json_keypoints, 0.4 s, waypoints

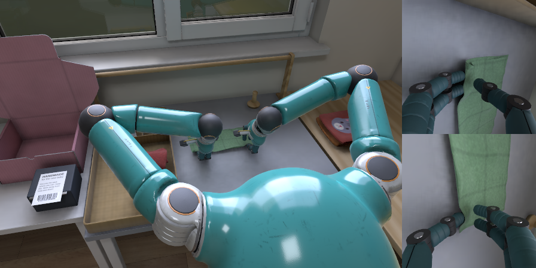R 484 -71 24, 52 -1 -85, 85 -1 52, 14, tips 0 -16 145, 12 15 146, -12 15 146. L 483 109 25, 52 0 -85, 85 1 52, 12, tips 0 15 145, 12 -14 146, -12 -14 146. Base. Camera -226 253 721, 74 -15 -65, -20 -98 0
{"right": {"points": [420.9, -70.3, 126.7, 469.4, -70.7, 15.7, 498.0, -71.2, 33.3], "thumb": [0.0, -15.9, 145.3], "index": [11.5, 14.7, 146.4], "middle": [-11.5, 14.7, 146.3]}, "left": {"points": [420.5, 108.6, 127.6, 496.7, 109.1, 33.5, 469.0, 108.8, 16.7], "thumb": [0.0, 15.4, 145.3], "index": [11.5, -14.1, 146.2], "middle": [-11.5, -13.9, 146.3]}, "base": [0.0, 0.0, 0.000]}

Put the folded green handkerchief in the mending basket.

{"right": {"points": [407.3, -70.5, 127.0, 455.6, -70.9, 14.7, 494.3, -71.5, 41.1], "thumb": [0.0, -22.5, 145.5], "index": [11.5, 21.8, 146.4], "middle": [-11.5, 21.1, 146.3]}, "left": {"points": [406.7, 110.9, 127.3, 492.5, 111.2, 40.5, 455.2, 110.8, 15.2], "thumb": [0.0, 21.7, 145.5], "index": [11.5, -20.2, 146.6], "middle": [-11.5, -20.2, 146.7]}, "base": [0.0, 0.2, 0.000]}
